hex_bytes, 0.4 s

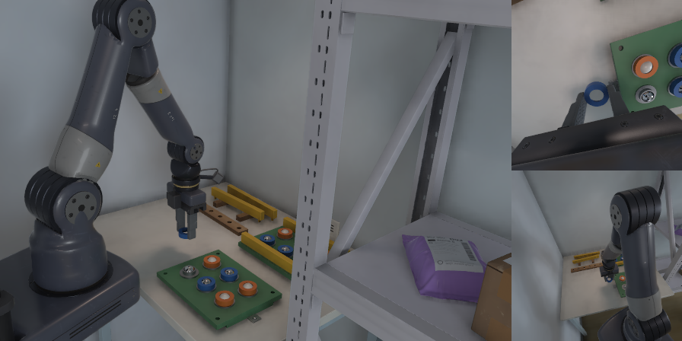R -149 603 1120, 0 100 1, 65 1 -76, 39. Base. Camera 1481, 2 36 93, 100 -5 0

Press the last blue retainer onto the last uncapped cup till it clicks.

5B8BD184E807800800FEF800800800
